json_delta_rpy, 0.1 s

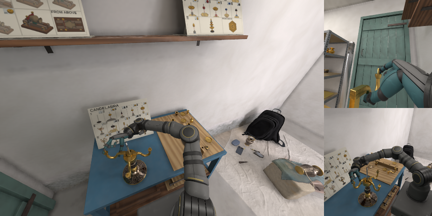R 389 251 220, -75 48 -45, 14 79 60, 42, tips 13 2 105, 12 75 106, 6 37 53. Base. Camera 22 128 709, 76 -29 -59, -36 -93 0

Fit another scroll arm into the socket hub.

{"arm": {"position": {"x": 0.1, "y": 0.1, "z": -1.6}, "grip": 0.33}}
